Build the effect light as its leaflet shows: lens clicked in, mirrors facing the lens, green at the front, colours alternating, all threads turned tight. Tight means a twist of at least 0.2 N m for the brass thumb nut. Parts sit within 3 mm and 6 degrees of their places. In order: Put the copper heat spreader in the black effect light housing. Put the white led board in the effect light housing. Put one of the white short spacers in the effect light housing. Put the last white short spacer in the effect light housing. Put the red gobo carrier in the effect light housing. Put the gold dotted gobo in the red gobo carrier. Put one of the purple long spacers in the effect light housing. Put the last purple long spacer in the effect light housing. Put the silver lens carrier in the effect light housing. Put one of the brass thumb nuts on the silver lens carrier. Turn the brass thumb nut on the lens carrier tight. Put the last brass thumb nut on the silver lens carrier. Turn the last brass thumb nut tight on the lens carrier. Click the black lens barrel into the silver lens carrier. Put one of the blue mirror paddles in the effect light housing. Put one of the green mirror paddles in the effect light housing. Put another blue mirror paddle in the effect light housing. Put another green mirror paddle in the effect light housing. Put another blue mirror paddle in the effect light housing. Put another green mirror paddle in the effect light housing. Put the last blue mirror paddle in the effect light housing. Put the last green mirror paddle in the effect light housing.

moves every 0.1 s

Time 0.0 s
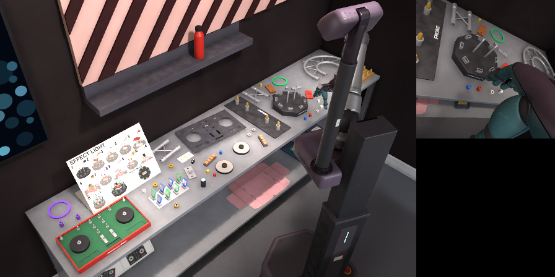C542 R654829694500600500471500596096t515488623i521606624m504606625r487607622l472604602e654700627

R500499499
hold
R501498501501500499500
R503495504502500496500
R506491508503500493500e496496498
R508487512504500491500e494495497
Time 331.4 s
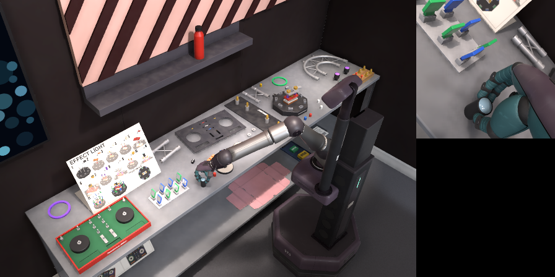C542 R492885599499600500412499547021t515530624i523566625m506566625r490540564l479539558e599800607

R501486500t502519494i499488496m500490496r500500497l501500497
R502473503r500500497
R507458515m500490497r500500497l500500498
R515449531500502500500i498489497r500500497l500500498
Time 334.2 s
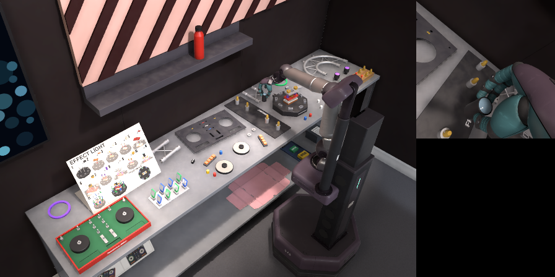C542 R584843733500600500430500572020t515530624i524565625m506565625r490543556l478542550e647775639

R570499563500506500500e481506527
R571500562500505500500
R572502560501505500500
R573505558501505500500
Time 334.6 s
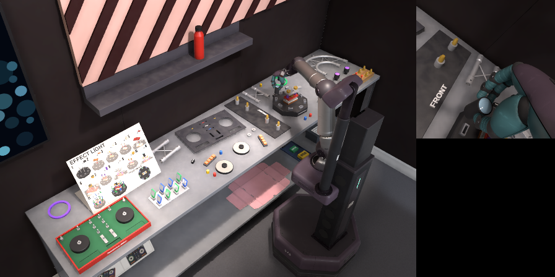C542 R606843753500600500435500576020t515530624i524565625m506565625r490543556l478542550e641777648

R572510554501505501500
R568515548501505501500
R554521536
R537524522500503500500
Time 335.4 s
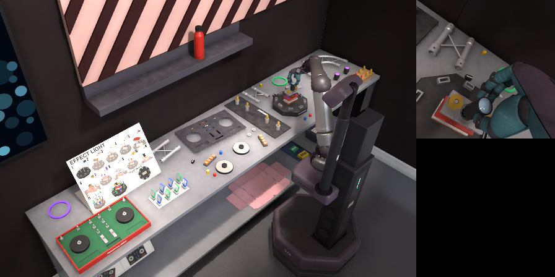C542 R631852772499600500440499580020t515530624i524565625m506565625r490543556l478542550e640782666

hold
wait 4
R500499498
hold
hold
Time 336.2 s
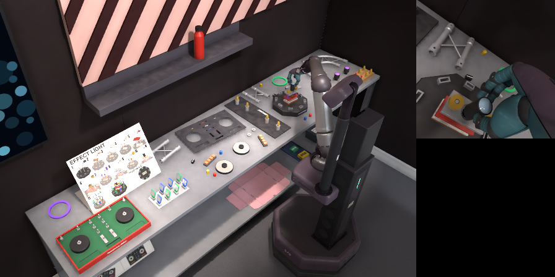C542 R631852771499600500440499580020t515530624i524565625m506565625r490543556l478542550e640782666

hold
R500500499
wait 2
R500501498501499501500
R500502498
R501504498502500502500
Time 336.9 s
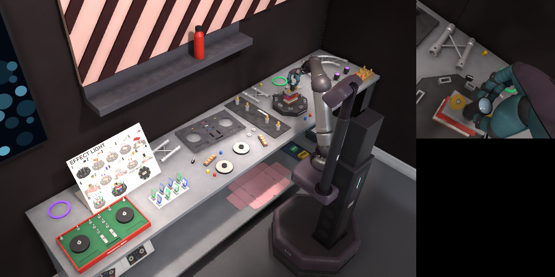C542 R631853771499600501440499580020t515530624i524565625m506565625r490543556l478542550e641782666

R501506499501500501500
R501508499
R500510499
R500512499
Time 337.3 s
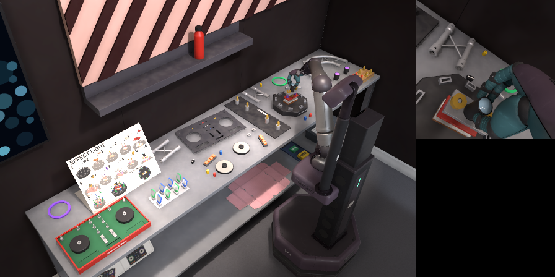C542 R631854771498600502440497580020t515530624i524565625m506565625r490543556l478542550e641782666

R501513499
R501513499
hold
hold
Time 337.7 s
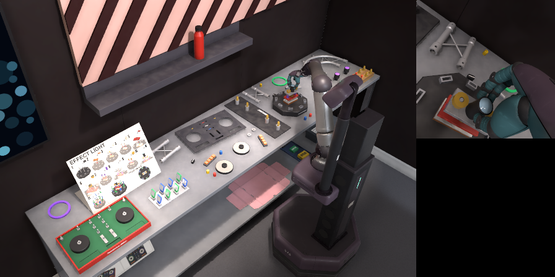C542 R631856771498600502440497580020t515530624i524564625m506565625r490543556l478542550e641782666

hold
R500502499
R500497499
hold
R500497499
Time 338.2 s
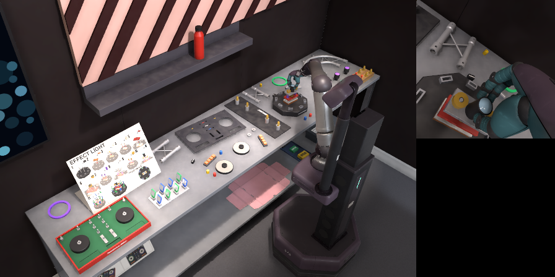C542 R631856771498600502440497580020t515530624i524565625m506565625r490543556l478542550e641782666

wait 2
R501499499t501514496i498491498m500493497
Rt500505499i499497499m500497499
Rt500499500i500501500m500501500
R501498499t500497500i500503500m500503500
R500489499t500495500i500505500m500505500
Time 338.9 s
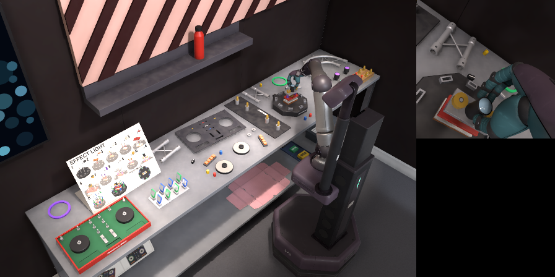C542 R631856771498600502440497580024t515528624i524567626m506567625r490543556l478542550e641782666

R498478497t500489500i500510500m500510500r500498504l500498504e497498494
R485471490501497500500t500492500i500508500m500507500r500499504l500499503
R470472480501493500500i500504500r500498507l501498506
R451478468502488500500r500499504l501499503
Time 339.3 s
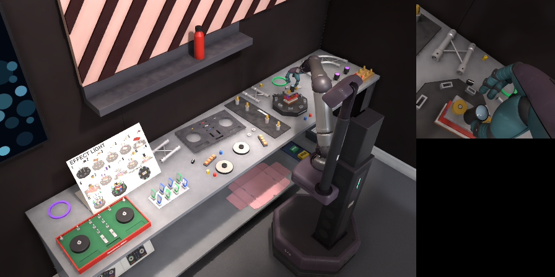C542 R627849769498600502438497578042t515519624i524576626m506576625r490541560l478540554e640781662

R438485458502485500500r500500503l500500502
R430491451502483499500r500500502l500500502
R427495447502482499500r500500502
R427498445502482500500r500500502
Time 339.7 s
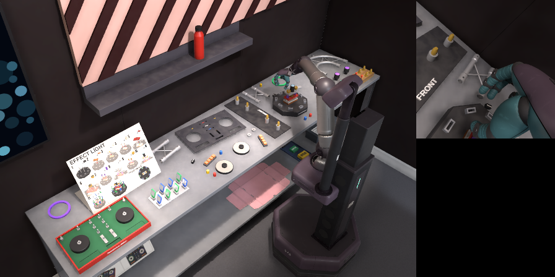C542 R607845755498600504425496566042t515518624i524575626m506576625r490541564l478540558e642777652

R428500443502482500500r500500502l500500502
R430502441502482500500
R431503440502482500500r500499501
R432503439501482501500
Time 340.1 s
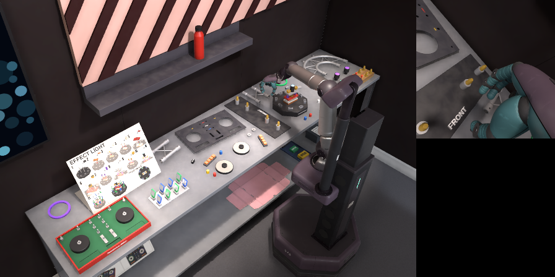C542 R584845738498600506414495551042t515518624i524575626m506576625r490541566l478539559e644776644

R432504439501481501500
R433505438501481501500
R434505437501482501500
R436506436501482501500
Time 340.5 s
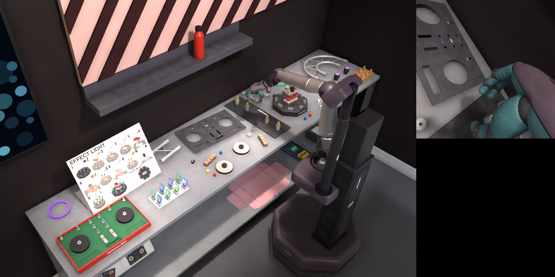C542 R563847719496600507406494532042t515518624i524575626m506576625r490540566l478540560e644775641

R437506435501482501500
R438507434501482501500e484502498
R438507433501482502500e481503498
R439508432501482502500
